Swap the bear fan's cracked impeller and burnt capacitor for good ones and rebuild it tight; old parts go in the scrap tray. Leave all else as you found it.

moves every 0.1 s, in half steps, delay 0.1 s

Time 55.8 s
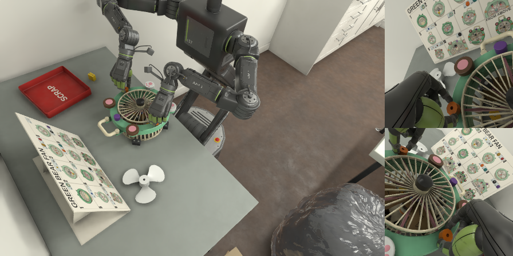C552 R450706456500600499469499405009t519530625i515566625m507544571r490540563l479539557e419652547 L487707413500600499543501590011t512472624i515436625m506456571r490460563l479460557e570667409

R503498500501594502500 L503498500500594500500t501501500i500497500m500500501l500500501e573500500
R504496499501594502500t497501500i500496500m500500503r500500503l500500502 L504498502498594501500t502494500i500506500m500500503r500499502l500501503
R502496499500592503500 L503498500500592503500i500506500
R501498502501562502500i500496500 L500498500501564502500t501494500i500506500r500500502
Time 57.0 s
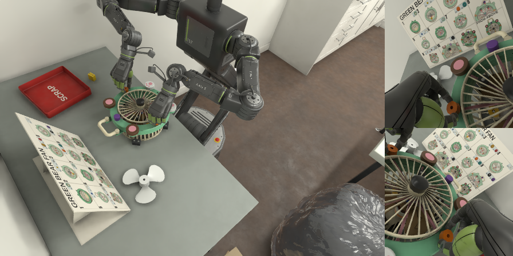C552 R450706456500600500468500405008t517531624i516564625m507544570r490540562l479540555e419652546 L488707413499600500544500590009t514470624i515437626m506456570r490460562l479460556e571666409

R498498501498496501500 Lm500500497r500500497l500499498
Rm500500497r500500497l500501498
Lm500500497r500499497l500499498
Rm500500497r499501498l500501498
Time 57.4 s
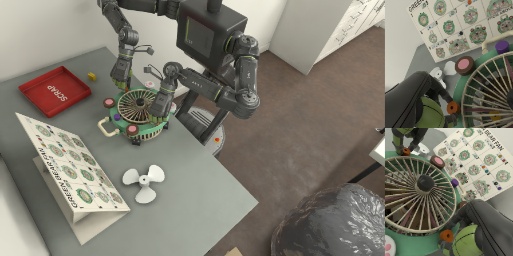C552 R450706456500600499475499403008t517531624i516564625m507544567r491540559l479540553e418653548 L488707413500600500538500593009t514471624i515437626m506456566r490460559l478459554e568666409

Lm500500497l500499498
Lm500499498r499499499
Rt497507498m500501498r500501499l500501499
hold
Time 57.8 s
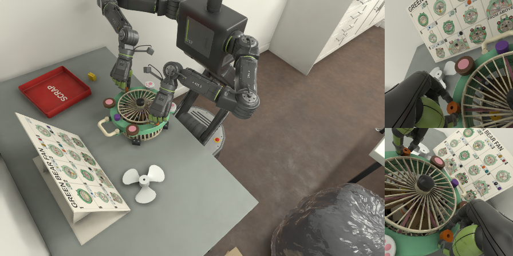C552 R450706456500600499475499403008t517531624i516564625m507544563r490541557l478541551e418653548 L488707413500600500538500593009t514471624i515437626m506455563r490459557l478458551e568666409

Lr500498499
Rr500502499
Rr500501500 Lt502492498i501508498
R497498502500502500500t498503499i500497499 L498498504t501497499i501504499r500501500
R497498502500504500500t500499500i500501500r500499500 L498498504500502500500t500501500i500499500
R497498502500530500500t500497500i500503500r500499500e505490481 L498496504500530500500t500503500i500497500
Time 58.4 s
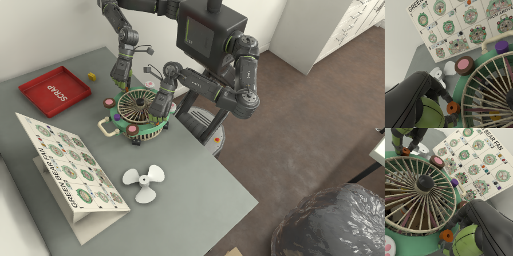C552 R450706456500600499474499403009t517530624i516564625m507545562r490542556l478542551e418653548 L488707413500600500538500593010t513471624i515436626m506455563r490458556l478458551e568666409

R497498502501566502500 L501496504500566500500t501504500i500496500
R501498502501586502500 L504498502500588500500
R504496499500592503500t498503500i499500500m500499505r500499505l500498504e526486419 L504500499500594500500t501497500i500503500m500501508r500502507l501502506
R503496498500594503500t498505500i499497500m499498512r500499510l501497509 L503498500501594502500t501495500i500506499m500501511r500502510l501503508
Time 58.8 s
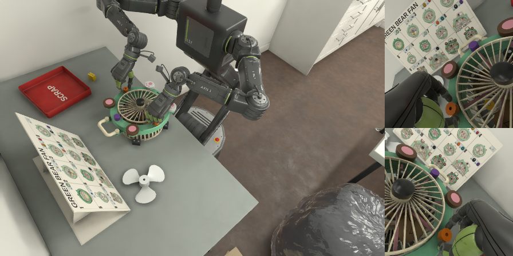C552 R449706456501600499432500427013t517528624i516567625m507545562r490541556l478542551e420651540 L487707413501600500578499563016t514475624i515432626m506455563r490458556l478458551e578666409

R502496499501592502500m499499511 L501496502501590502500t501495500i500507499
R501498502501544502500t500500499i500496501 L500498500500544503500t501500500i500502500
R501500502500470500500t502505499i501498500e490496523 L500498500501470502500t500496499i501506499r500499500
R499500506502424499500t502509498i501494498m500500498r500500498l500501498 L501498504500424500500t499491497i501509497m500500497r500500497l500500498
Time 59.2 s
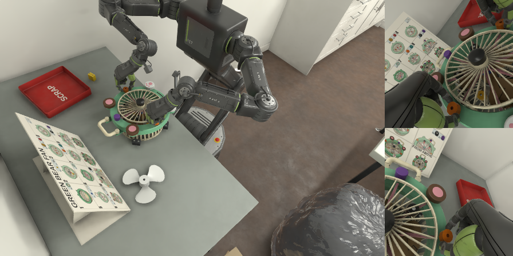C552 R450706455500600499407500462011t514529624i515566626m506543574r490541566l479539559e426650525 L487707413500600500597500525011t516472624i515436626m507456574r490460566l479461559e586667409

R498498507502406499500m500500497r500500497 L498498507500408500500l501500497
R498498504499402498500t500509498i501493498m500500497l501500497e472510585 L498498504500404500500t501492498i501510497m500500497r500500497
R500498503499402498500t498508498m500500497r500500497l501500498 L500498503500402500500t503492499m500500497r500500497l501499497
R500498503497426500500t499504499i501497499m500500499r500500499l500500499 L500496503499426498500t502496499i501505499m500500499r500500499l500500499
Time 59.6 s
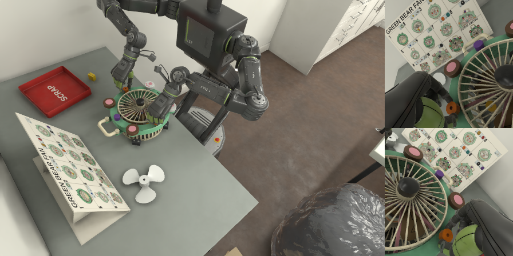C552 R450706456500600500452500412008t517531624i515565625m506544571r490541563l479540557e420651541 L487707413499600500559500581009t513470624i515437625m507456571r490460562l479461556e577667409

R498498501497466500500t500499500i499500500m500500501r500500501l499500501 L500498503499466498500t500500499i500499500m500500501r500500502l500500501
R500498500499512498500t500498500i500502500m500500502 L500498503499514498500t500502500i500498500m500500502r500500502
R503498500500558500500t500498500i500503500 L502498503500558500500t501502500i500498500
R504498499500584500500i500502500e519486433 L504498502500584500500l500500501
